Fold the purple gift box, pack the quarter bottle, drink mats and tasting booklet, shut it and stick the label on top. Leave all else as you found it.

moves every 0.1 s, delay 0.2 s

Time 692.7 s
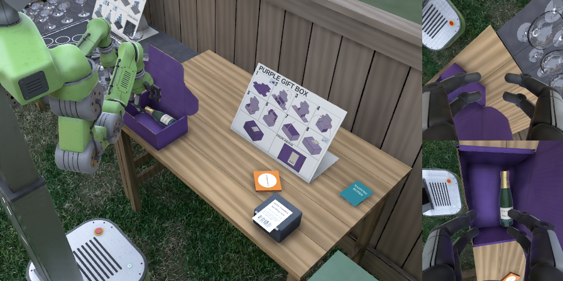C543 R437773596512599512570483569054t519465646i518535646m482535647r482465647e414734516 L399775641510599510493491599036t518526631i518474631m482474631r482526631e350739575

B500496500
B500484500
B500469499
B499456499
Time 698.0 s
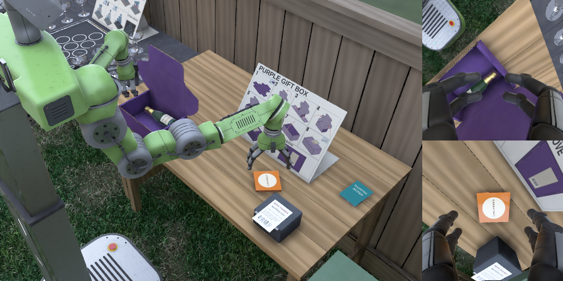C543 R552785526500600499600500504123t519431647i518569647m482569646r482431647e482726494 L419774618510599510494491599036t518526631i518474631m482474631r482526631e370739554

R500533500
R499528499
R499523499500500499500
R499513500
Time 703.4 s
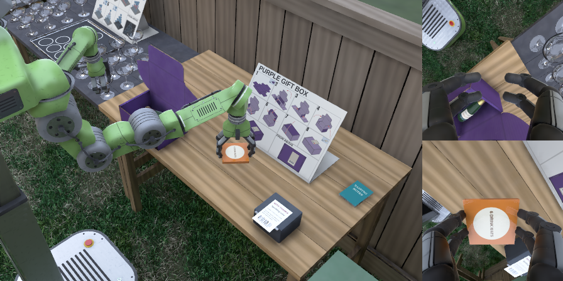C543 R520776532501600500600499504088t519446647i518550647m482550647r482446647e451720500 L387774624511599510493491599036t518526631i518474631m482474631r482526631e339739559

hold
hold
hold
hold
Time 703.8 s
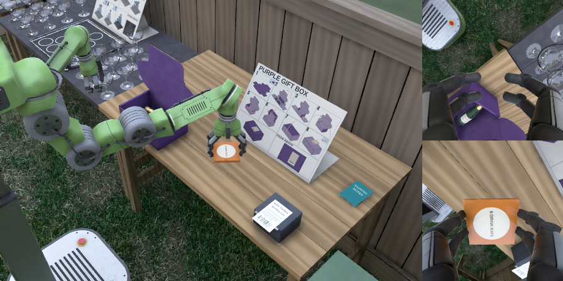C543 R515776533500600500600500504088t519446647i518550647m482550647r482446647e446720501 L382774625510599510494491599036t518526631i518474631m482474631r482526631e334739560

hold
hold
hold
hold
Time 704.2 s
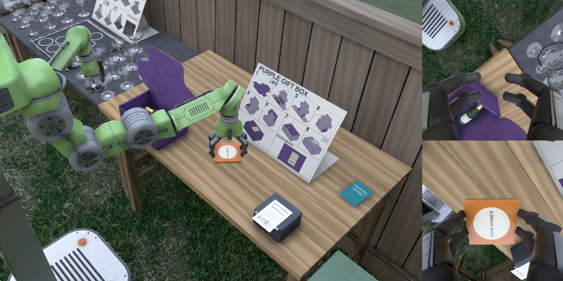C543 R516776533500600500600500504088t519446647i518550647m482550647r482446647e446721501 L382774625510599510494491599036t518526631i518474631m482474631r482526631e333739560

hold
R486499509500490500500
R472498518500481500500
R466498522500477500500
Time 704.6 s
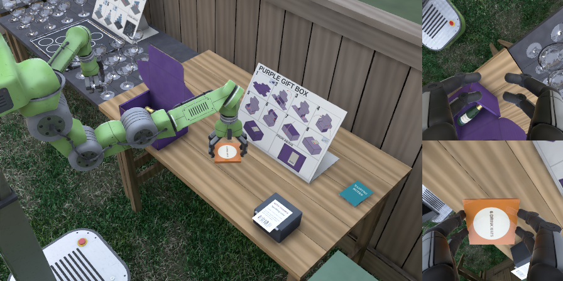C543 R516777533500600500600500504088t519446647i518550647m482550647r482446647e446720501 L383775625510599510494491599036t518526631i518474631m482474631r482526631e333739560

R466498523500477500500
R467499523500477500500
R469500522500477501500
R469500522500476501500
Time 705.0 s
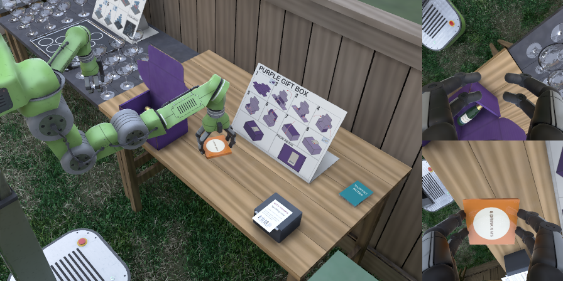C543 R503776542501600500594499535088t519446647i518550647m482550647r482446647e437724502 L382774625510599510494491599036t518526631i518474631m482474631r482526631e333739560

R468499522500477501500
R468499522500477500500
R468499522500477500500
R468499522500477501500
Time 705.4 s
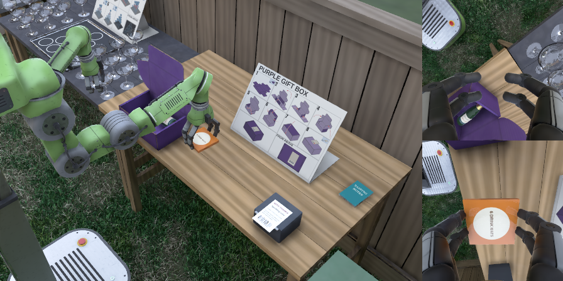C543 R490776551500600500576500565088t519446647i518550647m482550647r482446647e429726504 L382775625510599510494491599036t518526631i518474631m482474631r482526631e334739560

R468499522500477501500
R469499522500477501500
R469499522500477501500
R468499521500478500500
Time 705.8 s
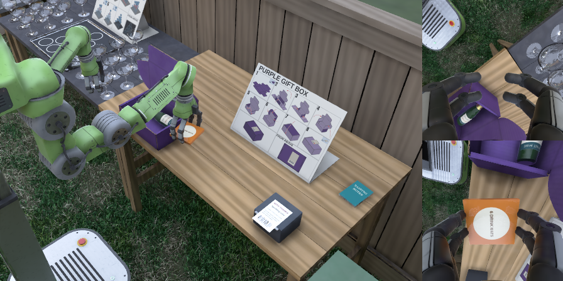C543 R476776561501600500550500587088t519446647i518550647m482550647r482446647e422728507 L382774625510599510494491599036t518526631i518474631m482474631r482526631e333739560

R468499521500478500500
R468498522500477501500
R469499522500477501500
R469499521500477500500
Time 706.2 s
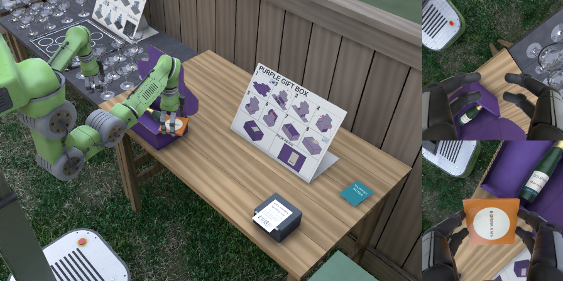C543 R462776570501600500518500598088t519446647i518550647m482550647r482446647e417729510 L382775625510599510494491599036t518526631i518474631m482474631r482526631e333739560

R469499521501477500500
R469499522501477501500
R469499522500477501500
R468499522500477500500
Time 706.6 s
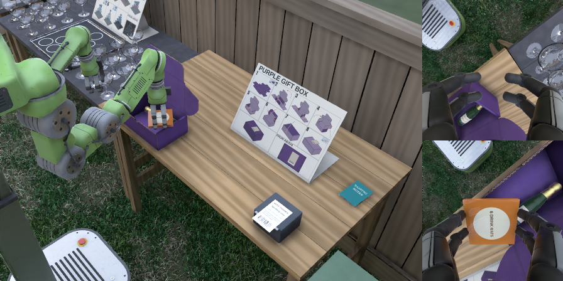C543 R449776580501600500483500599088t519446647i518550647m482550647r482446647e413729513 L382775625510599510494491599036t518526631i518474631m482474631r482526631e334739560

R469499521500478500500
R471500521501478501500
R476503522501478501500
R487509523501483500500
